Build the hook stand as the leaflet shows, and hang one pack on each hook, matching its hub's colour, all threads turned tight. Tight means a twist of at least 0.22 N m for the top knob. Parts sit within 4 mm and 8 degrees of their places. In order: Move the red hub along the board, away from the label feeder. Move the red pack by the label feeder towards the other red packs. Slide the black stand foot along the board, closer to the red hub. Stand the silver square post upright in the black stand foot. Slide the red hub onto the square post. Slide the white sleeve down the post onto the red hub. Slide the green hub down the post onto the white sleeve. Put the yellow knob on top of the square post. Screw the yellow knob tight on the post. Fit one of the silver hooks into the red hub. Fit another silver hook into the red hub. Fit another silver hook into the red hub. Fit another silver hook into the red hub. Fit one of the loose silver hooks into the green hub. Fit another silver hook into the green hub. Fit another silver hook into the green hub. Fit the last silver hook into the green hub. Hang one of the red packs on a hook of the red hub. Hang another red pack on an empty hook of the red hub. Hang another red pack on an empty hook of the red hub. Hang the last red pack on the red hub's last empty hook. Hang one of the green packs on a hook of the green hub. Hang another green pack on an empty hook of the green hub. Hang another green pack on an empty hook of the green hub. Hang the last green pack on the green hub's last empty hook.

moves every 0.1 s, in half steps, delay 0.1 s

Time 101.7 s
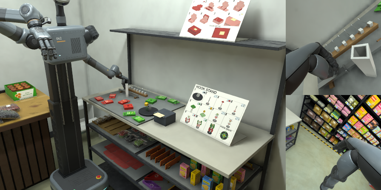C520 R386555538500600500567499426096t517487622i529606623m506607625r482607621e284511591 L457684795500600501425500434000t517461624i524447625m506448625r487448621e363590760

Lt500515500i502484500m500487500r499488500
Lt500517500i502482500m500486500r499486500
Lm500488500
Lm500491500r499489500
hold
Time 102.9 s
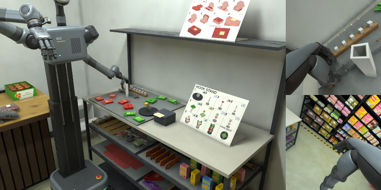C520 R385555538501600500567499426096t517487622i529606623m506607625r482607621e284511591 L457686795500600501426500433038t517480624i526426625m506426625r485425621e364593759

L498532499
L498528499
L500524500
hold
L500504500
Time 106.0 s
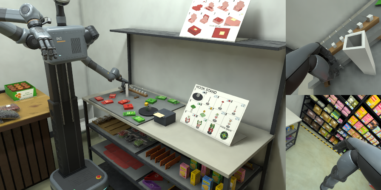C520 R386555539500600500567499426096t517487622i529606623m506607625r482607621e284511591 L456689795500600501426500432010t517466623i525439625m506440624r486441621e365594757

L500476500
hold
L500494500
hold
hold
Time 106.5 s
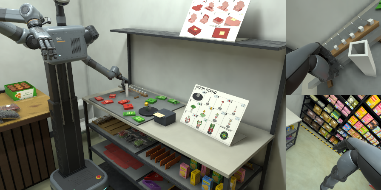C520 R386555539500600500567499426096t517487622i529606623m506607625r482607621e284511591 L456686795500600501426500433010t517466623i525439625m506440624r486441621e363592758

L513478502501502496500
L528454506502504491500
L540432513494510481500
L547420517485518474500
L554412511479520472500e501452538
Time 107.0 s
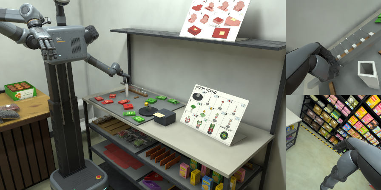C520 R386555538500600500567499426096t517487622i529606623m506607625r482607621e284511591 L465673797512599496422507438010t517466623i525439625m506440624r486441621e363586764

L557412497475518474500e500476517
L559416481473518475500e502492507
L558422466474516478500e507492510
L557428450473516483500e514492515
L556434442474514485500e516494515
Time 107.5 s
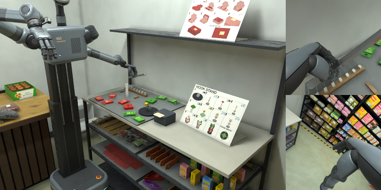C520 R386555538500600500567499426096t517487622i529606623m506607625r482607621e284511591 L481652790529591470414511450010t517466623i525439625m506440624r486441621e364582768

L555442433475514487500e519512504
L551448428474514488500m500506498r500505498e519532492
L547454420473514490500e520532493
L545458416476512489500e523536490
L543462412477512490500e524544481
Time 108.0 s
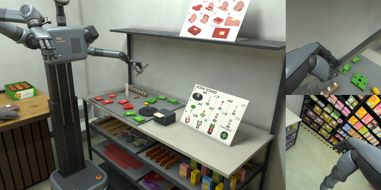C520 R386555539500600500567499426096t517487622i529606623m506607625r482607621e284511591 L495638769533578446410510458010t517466623i525439625m506440624r486442621e370589767

L541468408476510492500
L539474407477510490500
L536478405477510490500
L533484402477508490500e526524492
L531490401477506490500e525528486
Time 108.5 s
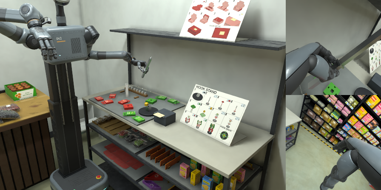C520 R386555539500600500567499426096t517487622i529606623m506607625r482607621e284511591 L506631742533562428407509465010t517466623i525439625m506440624r486441621e377598763

L527496400478504489500e525536473
L525502399477502488500e522530477
L522510397475500487500e521528476
L516518398472496487500e515540456
L511530401472492487500e506548435
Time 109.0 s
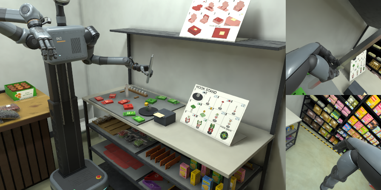C520 R386555539500600500567499426096t517487622i529606623m506607625r482607621e284511591 L512632714538540417408512464010t517466623i525439625m506440624r486441621e383607755

L506540402472486484500e504544431
L499554404468480483500e513526460
L493566412466476485500e534510498
L485580429466470485500e553508509
L481586448468466489500e557518490
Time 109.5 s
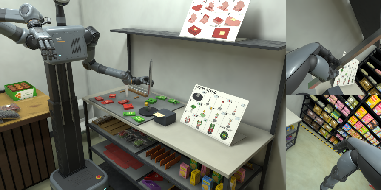C520 R385555538501600500567499426096t517487622i529606623m506607625r482607621e284511591 L513647690558508419419511443010t517466623i525439625m506440624r486441621e390614747

L482570467476474492500e547520477
L488546483485484494500e534514481
L492522494492492497500e519506492
Le506502499
hold
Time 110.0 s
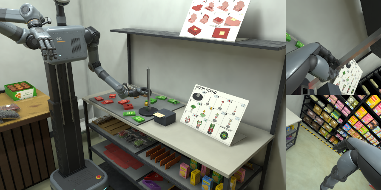C520 R386555538500600500567499426096t517487622i529606623m506607625r482607621e284511591 L510658685569495428428506431010t517466623i525440625m506440624r486441621e398617744

L500498503
hold
hold
L498508496503498502500
L496516492505498504500
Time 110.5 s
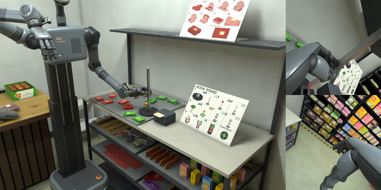C520 R386555538500600500567499426096t517487622i529606623m506607625r482607621e284511591 L510658685569496428428506431010t517466623i525440625m506440624r486441621e397617743

L498514493
hold
hold
L499498502
Lt502474490m500505498r500506497
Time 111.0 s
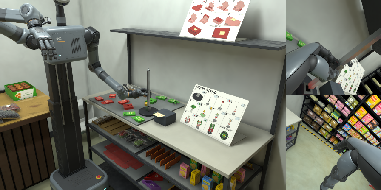C520 R386555538500600500567499426096t517487622i529606623m506607625r482607621e284511591 L510660685569498428428507431010t517466623i525440625m506440624r486441621e398618742

L498500499
L498502499
L500504500
Lr500504498
L500504500
